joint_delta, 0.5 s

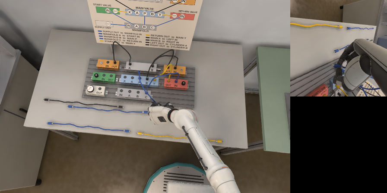R joints -22 3 121 -133 -34 45, 570 251 108, 72 -3 -70, -38 82 -42, 0, tips 23 53 152, 27 80 156, 9 64 90, -14 60 80, -31 59 72. Torso joints 469. Base. Camera 236 308 1230, 32 3 -95, 10 -100 0

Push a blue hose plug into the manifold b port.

R341522550590957394501t504521490i503479488m500500500r500500500l501499501
